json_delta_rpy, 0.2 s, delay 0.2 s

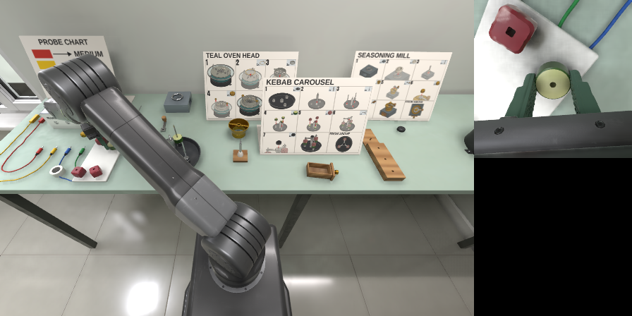R 499 524 892, 0 0 -100, 61 -79 0, 38. Base. Head 0 50. Camera -91 3 1506, 64 0 -77, 0 -100 0

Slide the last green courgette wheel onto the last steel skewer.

{"arm": {"position": {"x": -5.5, "y": -24.6, "z": 36.0}, "grip": 0.30}}
